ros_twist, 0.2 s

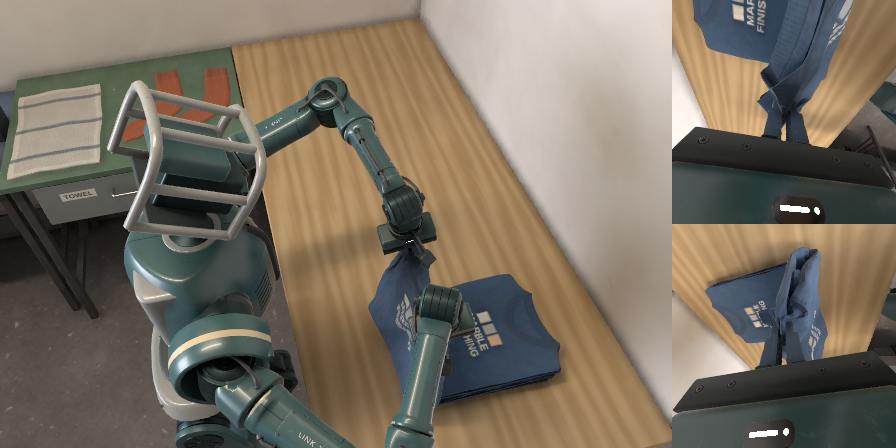R 447 -186 1081, 19 20 -96, -98 5 -18, 7. L 449 27 1084, 18 17 -97, -98 3 -18, 7. Base. Camera 148 -714 2114, 12 64 -76, 97 -22 -3

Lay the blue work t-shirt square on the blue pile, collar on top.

right_twist: {linear: {x: 0.091, y: -0.003, z: -0.069}, angular: {x: -0.04, y: -0.15, z: -0.05}}
right_gripper: {position: 0.005}
left_twist: {linear: {x: 0.091, y: 0.000, z: -0.070}, angular: {x: -0.03, y: -0.14, z: 0.01}}
left_gripper: {position: 0.005}
cmd_vel: {linear: {x: 0.000, y: 0.000}, angular: {z: 0.00}}
